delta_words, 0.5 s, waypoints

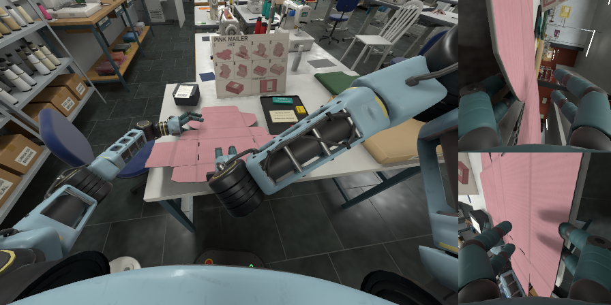R -8 392 240, -9 77 64, 11 64 -76, 60, tips 19 -38 131, 19 38 131, -19 38 131, -19 -38 131. L -130 471 509, 94 13 31, 8 -98 17, 50, tips 19 33 131, 19 -33 131, -19 -33 131, -19 33 131. Base. Head 3 53. Camera 1333, 0 80 60, 100 0 0

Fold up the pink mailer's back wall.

R right 3 down 123 near 16 tipnear 4 open 1t500500500i500500500m500500500r500500500 L up 1 near 8 tipaway 1 tipright 1 open 1t500500500i500500500m500500500r500501500 B500500500 E500499
